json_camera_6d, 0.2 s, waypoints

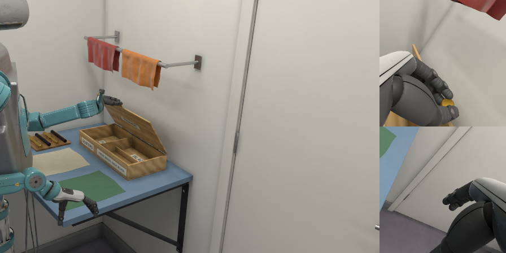R -387 313 1390, 7 91 42, 92 -22 33, 96, tips 15 -12 123, 21 106 124, 4 106 125. L -332 -112 1871, 78 5 62, 57 34 -75, 12, tips 16 -32 124, 21 -57 125, 4 -59 125. Base. Camera 1675, 9 -93 -36
{"right": {"position": [-0.387, 0.313, 1.390], "rotation": [-0.392, -0.363, 0.845, 0.917, -0.222, 0.330], "gripper": 0.096, "thumb": [0.015, -0.012, 0.123], "index": [0.021, 0.106, 0.124], "middle": [0.004, 0.106, 0.125]}, "left": {"position": [-0.332, -0.112, 1.871], "rotation": [0.250, -0.938, -0.242, 0.569, 0.344, -0.746], "gripper": 0.012, "thumb": [0.016, -0.032, 0.124], "index": [0.021, -0.057, 0.125], "middle": [0.004, -0.059, 0.125]}, "base": [0.000, 0.000, 0.000]}

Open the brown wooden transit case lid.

{"right": {"position": [-0.387, 0.313, 1.390], "rotation": [-0.392, -0.363, 0.845, 0.917, -0.222, 0.331], "gripper": 0.096, "thumb": [0.015, -0.012, 0.123], "index": [0.021, 0.106, 0.124], "middle": [0.004, 0.106, 0.125]}, "left": {"position": [-0.312, -0.127, 1.882], "rotation": [0.211, -0.939, -0.270, 0.563, 0.343, -0.752], "gripper": 0.000, "thumb": [0.015, -0.049, 0.118], "index": [0.020, -0.050, 0.122], "middle": [0.005, -0.052, 0.122]}, "base": [0.000, 0.000, 0.000]}
